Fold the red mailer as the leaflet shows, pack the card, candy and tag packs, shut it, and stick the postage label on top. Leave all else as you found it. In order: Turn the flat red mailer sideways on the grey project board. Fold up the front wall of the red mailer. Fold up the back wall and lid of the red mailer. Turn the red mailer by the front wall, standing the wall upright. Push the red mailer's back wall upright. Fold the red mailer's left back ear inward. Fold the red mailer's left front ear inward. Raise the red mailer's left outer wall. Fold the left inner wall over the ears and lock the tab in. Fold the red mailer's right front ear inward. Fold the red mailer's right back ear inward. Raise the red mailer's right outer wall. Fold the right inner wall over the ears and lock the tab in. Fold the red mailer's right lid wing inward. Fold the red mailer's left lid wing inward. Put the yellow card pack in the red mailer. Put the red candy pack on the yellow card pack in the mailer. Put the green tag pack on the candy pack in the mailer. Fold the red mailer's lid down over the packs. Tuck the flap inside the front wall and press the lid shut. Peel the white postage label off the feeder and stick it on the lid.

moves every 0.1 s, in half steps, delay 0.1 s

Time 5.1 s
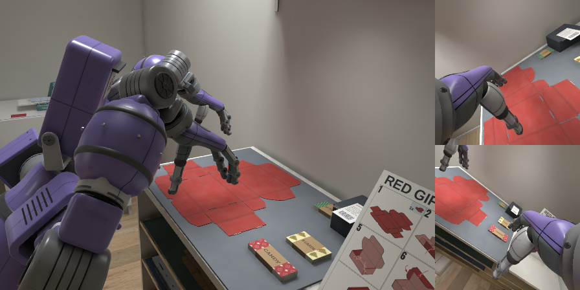C522 R496587416500600500585500552096t515488623i521606624m504606625r487607622e455587350 L499597509500600500415500448096t515512623i521394624m504394625r487393622e429579545

hold
R500496500 L500496500
R498488500e498488498 L498488500e506502498
R498478498e496478496 L498476498e510498497
R498468498e494466496 L498466498e510488495
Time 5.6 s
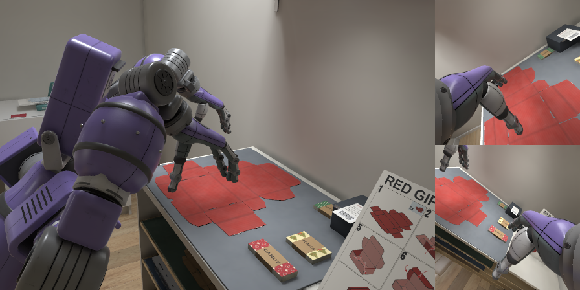C522 R496585416500600500585500552096t515488623i521606624m504606625r487607622e455586350 L499595509500600500415500448096t515512623i521394624m504394625r487393622e429579545

R498460500e492456496 L498460500e506480492
R498452500500500498500e488448497 L500452500e505472490
R500448500e486444499 L500448500500500498500e505468486
R500456500e490450497 L500456498e503470490
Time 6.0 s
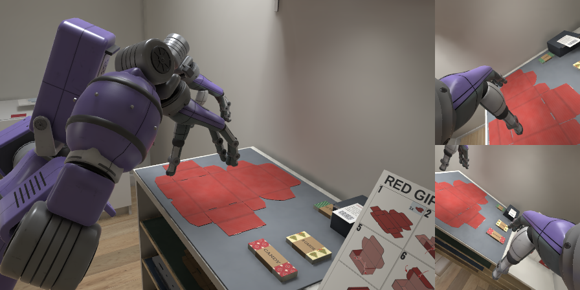C522 R495575416501600500585499552096t515488623i521606624m504606625r487607622e453576349 L499585508500600500415500448096t515512623i521394624m504394625r487393622e431575543

R500456500e492452498 L500458500e500468492
R500458500e494454498 L500458500e501468490
R500460500e494456498 L500460500e501468490
R500466500e494460498 L500466500e500470492
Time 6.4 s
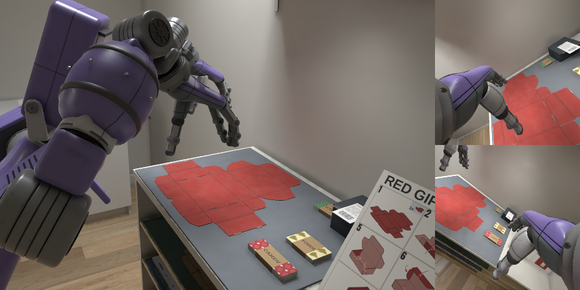C522 R495566416501600500585499552096t515488623i521606624m504606625r487607622e451565349 L499575508501600500415501448096t515512623i521394624m504394625r487393622e431568541

R502464500e494460498 L500464500e500470492
R500462500e494458498 L500462500e500470492
R500460500e494456498 L500460500e500468492
R500456500e494452500 L502458502e501466490
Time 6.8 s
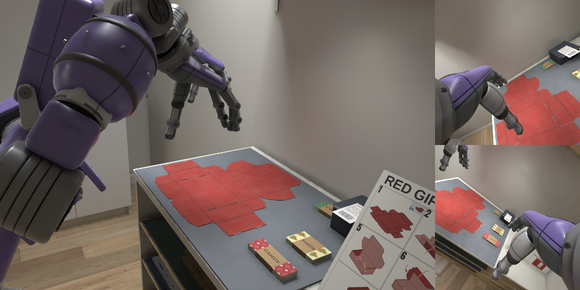C522 R495558416501600500585499552096t515488623i521606624m504606625r487607622e449556349 L499568508501600500415501448096t515512623i521394624m504394625r487393622e431562539

R500458500e494454500 L502458500e501466490
R500460500e494456500 L500460500e503468490
R502458500e494456500 L500458500e501466490
R502462500e496458500 L500462500e500468492
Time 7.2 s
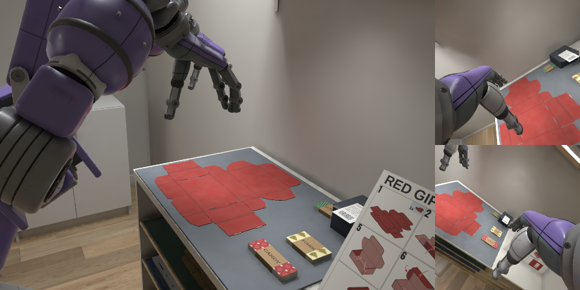C522 R495549416501600500585499552096t515488623i521606624m504606625r487607622e448547349 L499558508501600500415501448096t515512623i521394624m504394625r487393622e431554537

R500462502e496458498 L500462500e500468492
R500460500e496456498 L500460500e502466492
R500454500e494452500 L500456500e503464490
R500456500e494452500 L500454500e503466488
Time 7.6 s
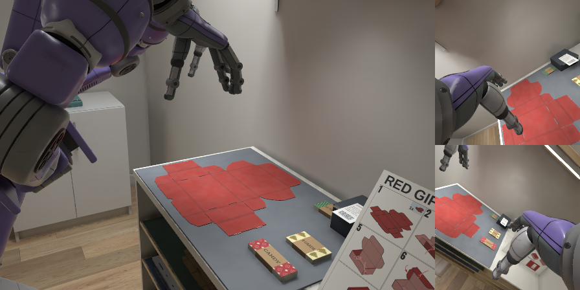C522 R495540416501600500585499552096t515488623i521606624m504606625r487607622e447537349 L499550509501600500415501448096t515512623i521394624m504394625r487393622e432547536

R500458500e496454500 L500460500e503468488
R502464500e498458498 L502464502e503472490
R502472502e500462496 L502474502500500502500e502476494
R502484502500500502500e500476496 L502486500e502486496
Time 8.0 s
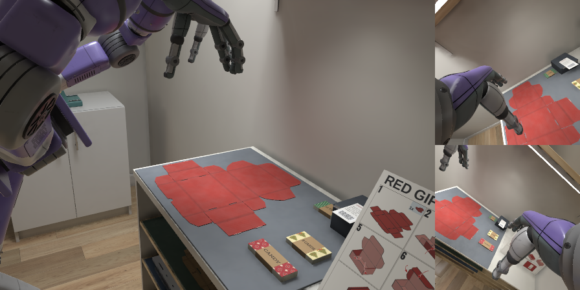C522 R496532416501600500585499552096t515488623i521606624m504606625r487607622e446527349 L499541509501600500415501448096t515512623i521394624m504394625r487393622e432541534

L502494500e502494496
R502500500 Le502504498
L500498500
hold
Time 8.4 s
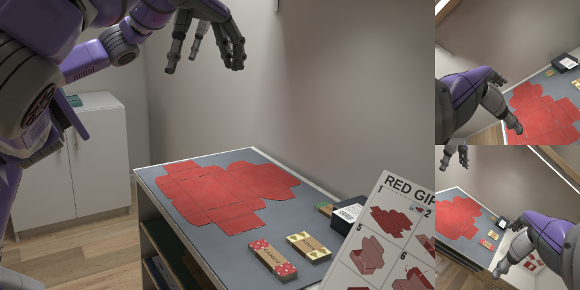C522 R496531416500600500585500552096t515488623i521606624m504606625r487607622e446524348 L499540509500600500415500448096t515512623i521394624m504394625r487393622e433539533

hold
hold
B504505496
B510512488
B515518482
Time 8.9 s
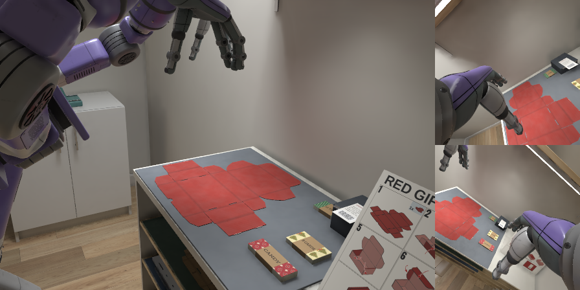C522 R496530416500600500586500551096t515488623i521606624m504606625r487607622e445524350 L500540509500600500414500449096t515512623i521394624m504394625r487393622e434539535

B516519482
B511513487
hold
hold
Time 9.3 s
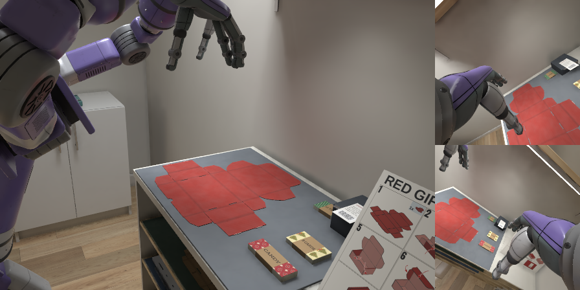C522 R496530421500600500588500547096t515488623i521606624m504606625r487607622e443524355 L505541514500600499412500452096t515512623i521394624m504394625r487393622e439539540

hold
hold
hold
hold
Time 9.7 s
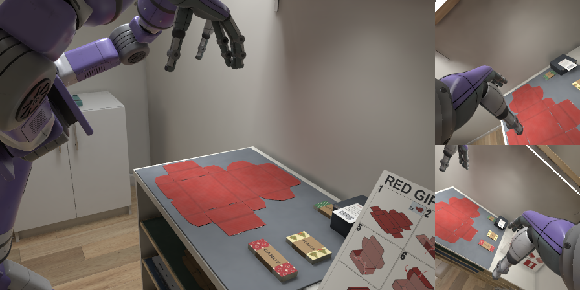C522 R496530420500600500588500548096t515488623i521606624m504606625r487607622e443524354 L504541512500600500412500452096t515512623i521394624m504394625r487393622e439539539

hold
E501501
E516513
E544536
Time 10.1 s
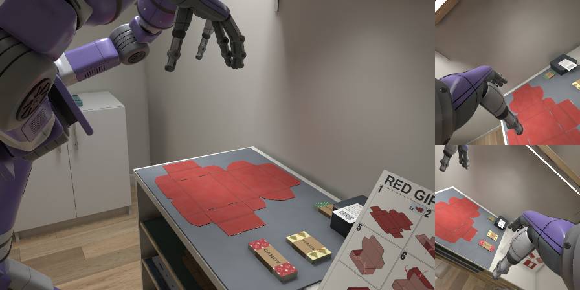C522 R496530419500600500588500548096t515488623i521606624m504606625r487607622e443524354 L504540512500600500412500452096t515512623i521394624m504394625r487393622e439539539

E578562
E603583
R500500500 L500500500 E612589
E599579
